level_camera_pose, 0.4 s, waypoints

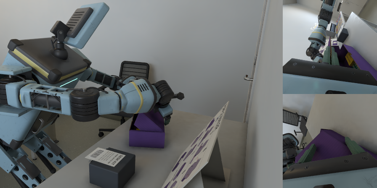R 106 407 1030, 6 72 69, 49 58 -65, 96. L -40 337 1069, -8 0 -100, -9 100 1, 2. Base. Camera 510, 1 29 96, 100 -4 0
R527602507506572569549558435096 L490584517492500400491600501002 B500500500

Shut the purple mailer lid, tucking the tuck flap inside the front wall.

R526602508505572569550558435096 L491593517491500400551586495000
